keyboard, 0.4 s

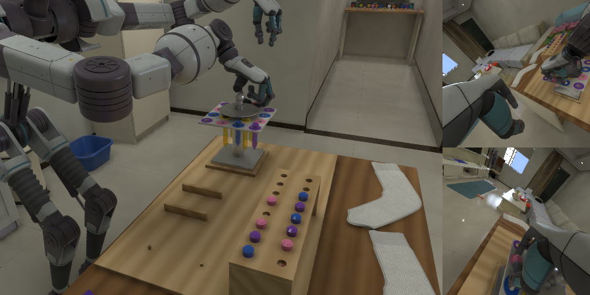R 104 395 1056, 6 100 -3, 88 -6 -47, 8, tips 24 37 133, 27 75 135, 9 56 78. L 161 225 1294, 1 100 0, -63 1 78, 17, tips 22 -32 153, 23 -85 155, 9 -54 93. Base. Camera 571, 0 45 89, 100 1 0

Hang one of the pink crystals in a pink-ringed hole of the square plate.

R> d1 r30 s5 z3 thumb 1 -4 0 index -1 5 0 L> x1
